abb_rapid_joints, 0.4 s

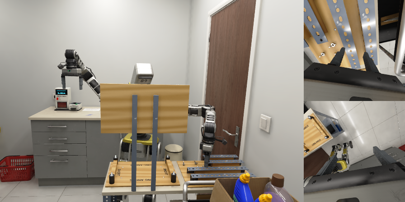R joints -7 140 32 75 -42 115 -166, 344 -360 478, 0 0 -100, 0 -100 0, 110. L joints 107 84 -112 90 -88 85 85, 388 508 92, 0 0 -100, 98 -18 0, 56. Torso joints 432. Base. Camera 1503 411 631, -96 -20 -17, -21 98 3
T_ROB_R: MoveAbsJ [-6.6,139.7,31.6,74.6,-42.3,115.5,-166.3], vmax, fine, tool0;
T_ROB_R: g_MoveTo 110.0;
T_ROB_L: MoveAbsJ [106.8,84.0,-112.0,89.8,-88.1,84.5,84.8], vmax, fine, tool0;
T_ROB_L: g_MoveTo 56.2;
Set_torso [432.1];
Set_base [0.0,0.0,0.0];

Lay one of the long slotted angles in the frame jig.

T_ROB_L: MoveAbsJ [105.2,89.6,-110.5,83.5,-89.5,84.7,97.8], vmax, fine, tool0;
Set_base [-0.1,0.0,0.0];
